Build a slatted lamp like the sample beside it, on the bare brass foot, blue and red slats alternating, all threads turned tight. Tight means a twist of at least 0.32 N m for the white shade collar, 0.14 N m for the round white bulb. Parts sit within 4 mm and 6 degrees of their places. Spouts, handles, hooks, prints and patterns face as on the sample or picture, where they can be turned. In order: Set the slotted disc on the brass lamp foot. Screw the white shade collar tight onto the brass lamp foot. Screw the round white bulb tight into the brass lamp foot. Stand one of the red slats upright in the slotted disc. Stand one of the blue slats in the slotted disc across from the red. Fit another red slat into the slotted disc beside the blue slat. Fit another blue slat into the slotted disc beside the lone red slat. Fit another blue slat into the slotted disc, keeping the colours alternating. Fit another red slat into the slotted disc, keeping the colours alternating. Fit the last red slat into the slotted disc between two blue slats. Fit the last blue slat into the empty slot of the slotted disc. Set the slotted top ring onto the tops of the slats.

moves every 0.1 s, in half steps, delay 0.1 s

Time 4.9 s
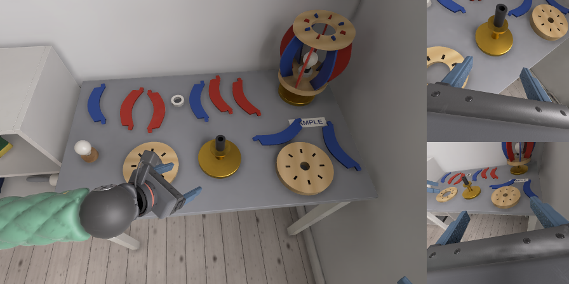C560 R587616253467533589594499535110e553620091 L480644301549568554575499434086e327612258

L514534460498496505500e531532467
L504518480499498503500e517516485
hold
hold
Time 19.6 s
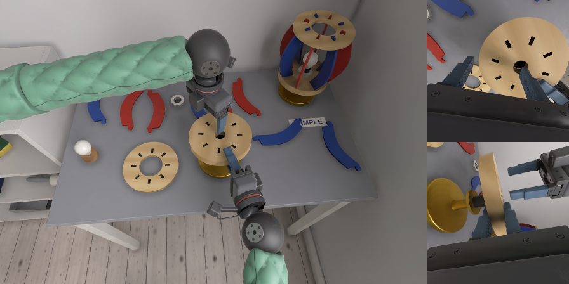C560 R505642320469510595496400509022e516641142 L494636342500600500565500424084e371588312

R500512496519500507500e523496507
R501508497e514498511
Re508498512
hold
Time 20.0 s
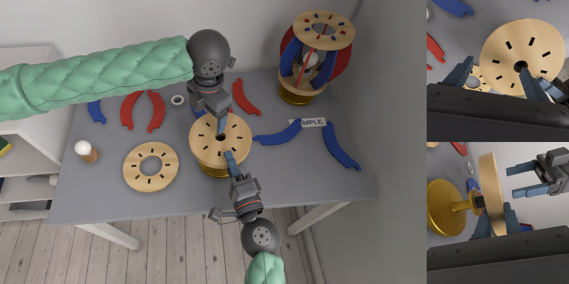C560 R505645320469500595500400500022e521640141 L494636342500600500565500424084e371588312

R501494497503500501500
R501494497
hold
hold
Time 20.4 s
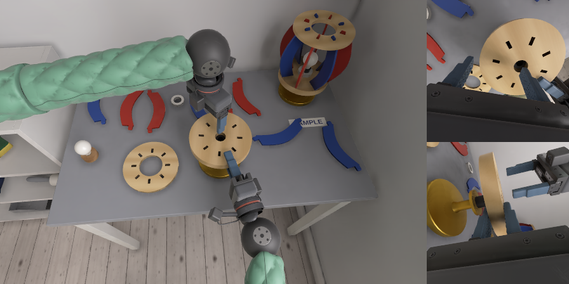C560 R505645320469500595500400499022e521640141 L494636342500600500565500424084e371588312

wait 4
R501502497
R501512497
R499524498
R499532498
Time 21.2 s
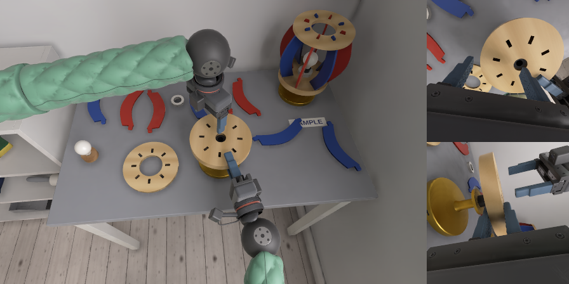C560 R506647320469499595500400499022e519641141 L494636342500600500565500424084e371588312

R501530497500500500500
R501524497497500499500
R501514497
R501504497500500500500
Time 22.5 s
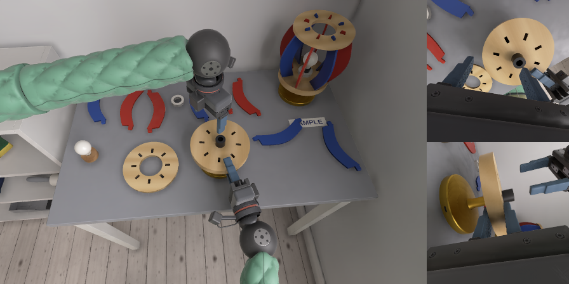C560 R505654320468500595500400500022e513641142 L494636342500600500565500424084e371588312

R501500497
hold
hold
L499476503500500500480
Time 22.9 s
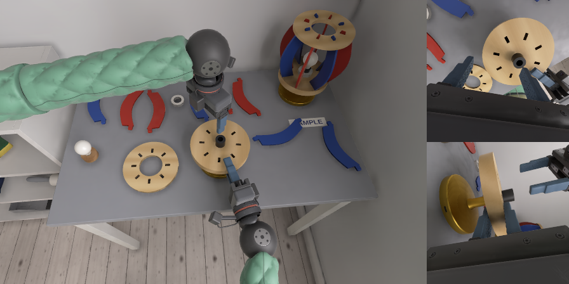C560 R505654320469500595500400500022e513642142 L494636342500600500565500424084e371588312

L494458510
L479454535500498500500
L463468558500496500500e485482510
L454498575500494500500
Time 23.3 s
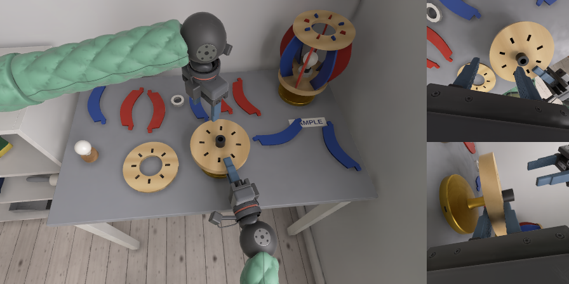C560 R505654320468500595500400500022e513642142 L490629347500600500566500425064e370585314

L450530582500492500500
L450546584502492499500
L450550584502494499500
L449552582500494500500
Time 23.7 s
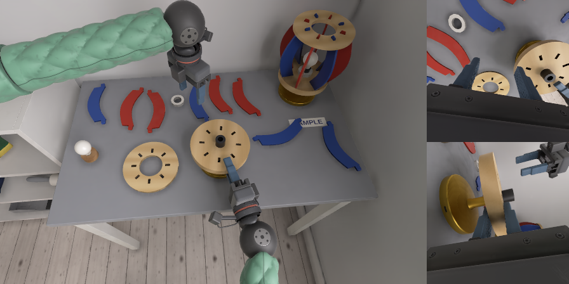C560 R505654320469500595500400500022e513642142 L480636365500600500570500429064e365583315

L450552580500492500500
L452558576502492499500
L456566570502494499500
L462580560502494499500
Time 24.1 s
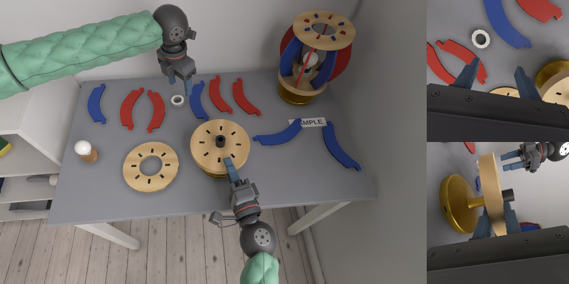C560 R505654320468500595500400500022e513642142 L470649382500600499574499432064e363582315

L472586544503494501500
L484574523503496501500
L495552507
L498526501500498500500
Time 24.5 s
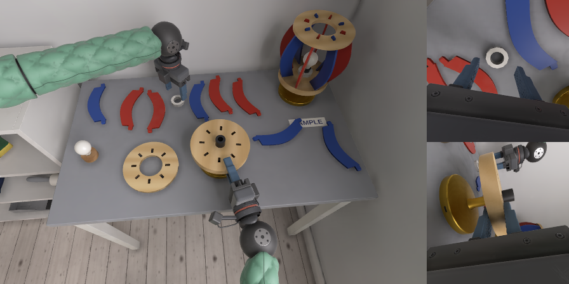C560 R506654320468500595500400500022e513642142 L464666391500600500576500435064e367585313

hold
L501496497
hold
L501498497
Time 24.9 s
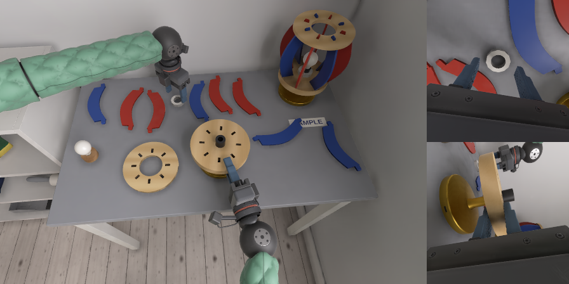C560 R505654320469500595500400500022e513642142 L464668391500600499576499435064e368587313

L501500497
L501506497502502499500
L503514496503502501500
L503522496
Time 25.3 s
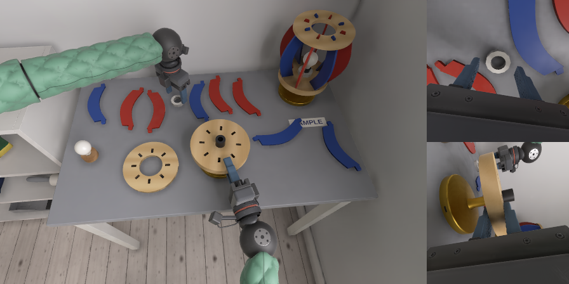C560 R505654320468500595500400500022e513642142 L464670391501600500576500435064e368587312

L503524496
L501520497
L499512498
L499504498
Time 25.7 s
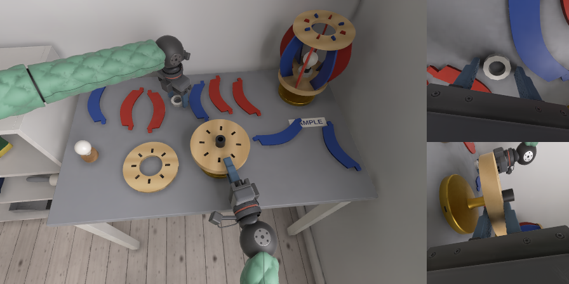C560 R506654320468500595500400500022e513642142 L465675391500600500576500435064e370589312

L499498498500502500500
hold
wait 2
L501496497500500500495
hold
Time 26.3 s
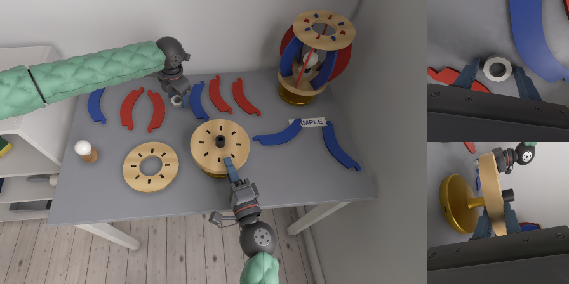C560 R505654320469500595500400500022e513642142 L464676391500600500575500434064e370589312

hold
L501496497502500499495
hold
L498496496500500500495
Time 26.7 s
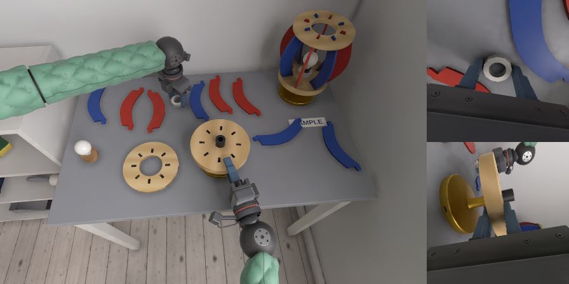C560 R505654320468500595500400500022e513642142 L465676391500600500575500434054e370589312

hold
L499496498500500500495
hold
L501496497500500500495
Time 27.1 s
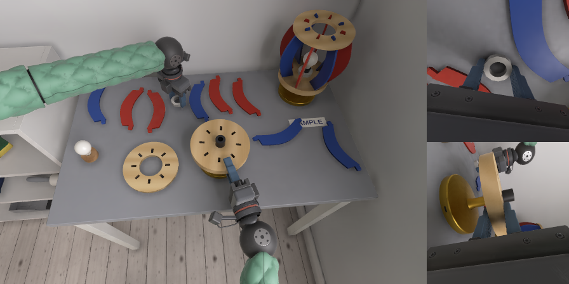C560 R505654320469500595500400500022e513642142 L464676391500600500575500434046e370589311

hold
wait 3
L501478497500496500500
L502456495500494500500
L505426491501486502500
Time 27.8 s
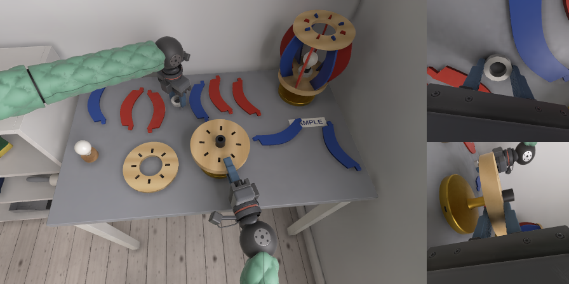C560 R506654320468500595500400500022e513642142 L464675391500600500576500435046e370589312

L510408484500476500500
L517398472500470500500
L523404460500466500500
L534422446500466500500
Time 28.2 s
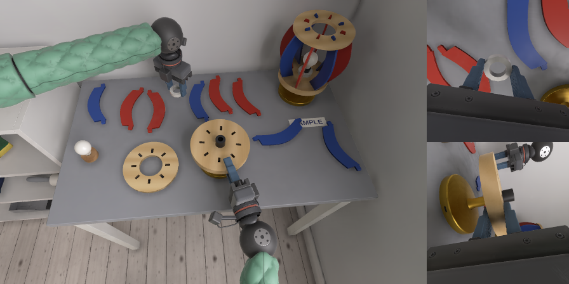C560 R505654320469500595500400500022e513642142 L466657388500600501585500447046e365585313

L543436433498466501500e516516492
L549450421498466501500
L551462418500466500500
L554470414500466500500
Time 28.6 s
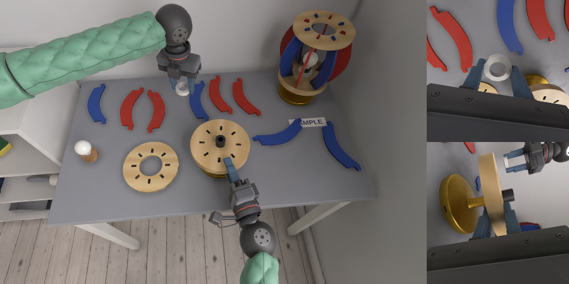C560 R505654320469500595500400500022e513641142 L475643375500600501596500471046e365587312

L555470411500464500500
L555470411500464500500
L555470411498464501500
L556474413498466501500
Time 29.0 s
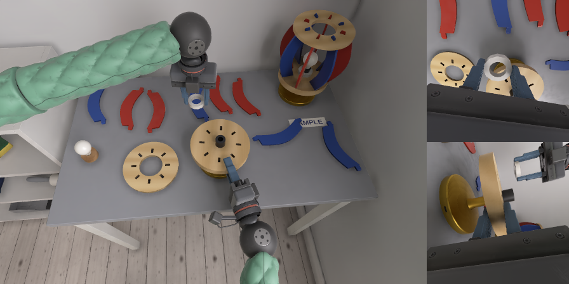C560 R505654320469500595500400500022e513641142 L486637357500600501600500497046e370593308

L556482413500466500500e553542472
L550506418500466500500
L543528428500468500500
L528536453500478500500
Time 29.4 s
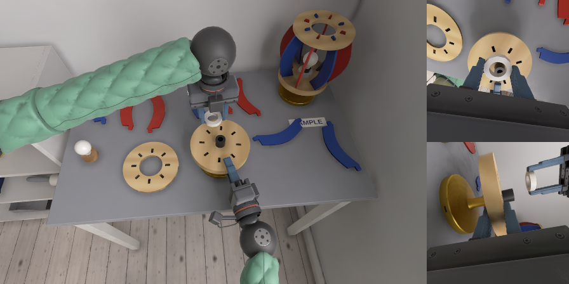C560 R506654320468500595500400500022e513641142 L498635339500600500598500522046e379601302

L515534475500480500500
L506520488500452500500
L500506496500416500500
L500498496500398500500e538550444
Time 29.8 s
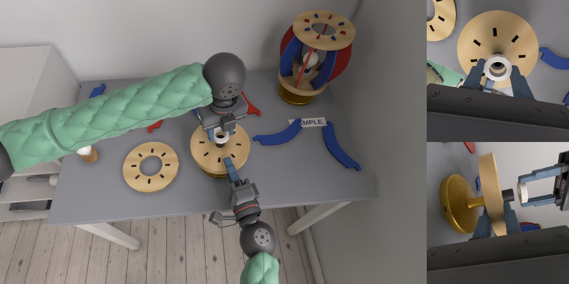C560 R506654320468500595500400500022e513641142 L502642333499600500590500544046e383608296

L501496497501396502500
L501498497501396502500
L501498497501396502500
L501498497500394500500e555544434
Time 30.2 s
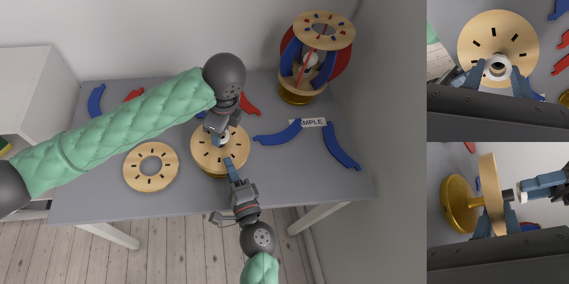C560 R505654320469500595500400500022e513641142 L502642332499600499535501594046e390618284

L501496497502394499500
L499498498503396501500
L501498497501396502500
L501496497501396502500
